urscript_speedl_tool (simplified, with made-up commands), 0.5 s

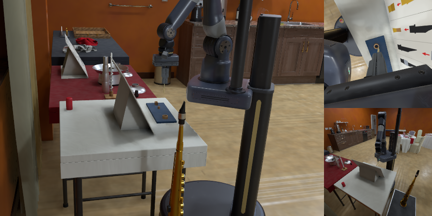R 34 428 1611, 1 100 1, -97 2 -23, 0. Base. Camera 638, 2 33 94, 100 -5 0

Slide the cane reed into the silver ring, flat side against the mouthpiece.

speedl(in_tool([0.223, 0.023, -0.069, 0.00, 0.00, -0.01]), a=5)
rq_move(255)
set_base([0.000, 0.000, 0.000])
